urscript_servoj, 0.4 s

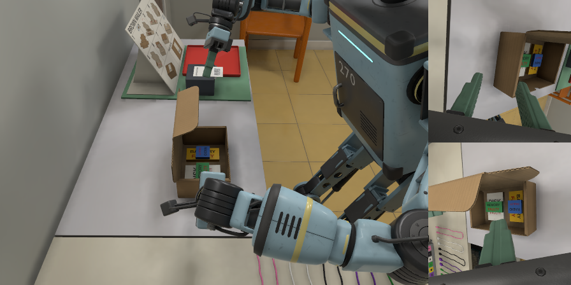R joints 98 54 -68 120 -97 66 -111, 496 -144 246, 36 50 -78, 4 -85 -52, 0. L joints 88 49 -69 82 110 -71 14, 559 217 132, 3 -65 -76, -20 -75 63, 46. Torso joints 454. Base. Camera 623 680 733, -13 -73 -67, -98 17 1
servoj([1.7186, 0.9401, -1.1843, 2.0884, -1.6977, 1.1585, -1.9435]) # right
rq_move(255) # right
servoj([1.5411, 0.8527, -1.2029, 1.4390, 1.9247, -1.2307, 0.2412]) # left
rq_move(147) # left
set_torso([0.454])
set_base([0.000, 0.000, 0.0000])

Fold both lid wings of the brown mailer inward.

servoj([1.6001, 0.9828, -1.1529, 1.7503, -1.3874, 1.1219, -2.3779]) # right
rq_move(254) # right
servoj([1.6488, 0.6764, -1.2204, 0.9987, 1.9689, -1.3937, 0.0357]) # left
rq_move(5) # left
